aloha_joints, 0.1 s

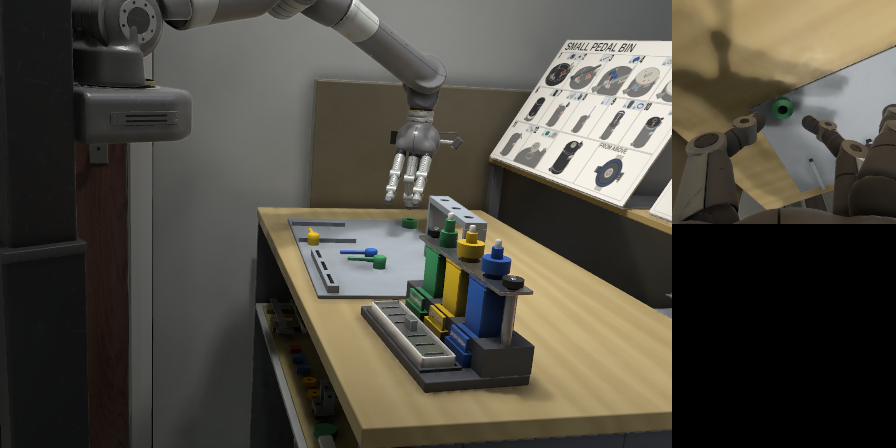R joints -9 72 -23 52 3 73 117, 779 -19 898, -4 -3 -100, -84 -54 5, 49, tips 0 -37 176, 30 124 157, 0 35 178, -30 122 159. Torso joints 866. Base. Camera -450 -1146 1234, 64 73 -24, 76 -65 6
[-0.162, 1.251, -0.405, 0.912, 0.044, 1.279, 2.036, 0.32, 0.000, -0.037, 0.176, 0.030, 0.124, 0.157, 0.000, 0.035, 0.178, -0.030, 0.122, 0.159, 0.866, 0.000, 0.000, 0.000]

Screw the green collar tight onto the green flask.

[-0.163, 1.253, -0.404, 0.914, 0.047, 1.272, 2.038, 0.32, 0.000, -0.037, 0.176, 0.030, 0.124, 0.157, 0.000, 0.036, 0.178, -0.030, 0.126, 0.156, 0.866, 0.000, 0.000, 0.000]
